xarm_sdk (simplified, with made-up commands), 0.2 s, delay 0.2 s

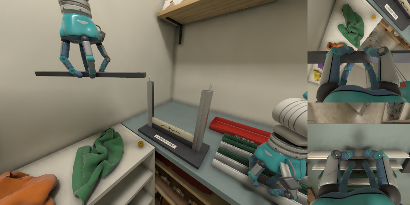R 293 -368 44, 1 1 -100, 99 -15 1, 29, tips 0 -22 123, 21 0 123, 0 21 123, -21 0 123. L 495 94 337, 0 -1 -100, 44 -90 1, 37, tips 0 25 122, 25 0 122, 0 -25 122, -24 0 122. Base. Head -12 21. Camera 168 -19 364, 91 -19 -36, -20 -98 0
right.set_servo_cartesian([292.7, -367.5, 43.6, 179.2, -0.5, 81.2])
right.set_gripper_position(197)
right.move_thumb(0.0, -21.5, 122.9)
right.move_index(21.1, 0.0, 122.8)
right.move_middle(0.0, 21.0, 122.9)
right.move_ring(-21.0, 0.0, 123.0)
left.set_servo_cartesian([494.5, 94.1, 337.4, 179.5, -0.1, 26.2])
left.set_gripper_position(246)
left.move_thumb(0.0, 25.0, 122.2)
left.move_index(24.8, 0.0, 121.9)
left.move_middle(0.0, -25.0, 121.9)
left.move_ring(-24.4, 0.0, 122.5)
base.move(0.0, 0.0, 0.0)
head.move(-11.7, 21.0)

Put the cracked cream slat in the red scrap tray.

right.set_servo_cartesian([336.0, -361.1, 120.3, 179.2, -0.4, 81.2])
right.set_gripper_position(193)
right.move_thumb(0.0, -20.6, 123.3)
right.move_index(20.3, 0.0, 123.3)
right.move_middle(0.0, 21.8, 122.9)
right.move_ring(-21.7, 0.0, 123.2)
left.set_servo_cartesian([494.2, 94.1, 338.2, 179.5, -0.1, 26.2])
left.set_gripper_position(146)
left.move_thumb(0.0, 4.5, 111.9)
left.move_index(-1.2, 8.0, 108.0)
left.move_middle(-4.0, -1.1, 110.1)
left.move_ring(5.6, 8.0, 105.5)
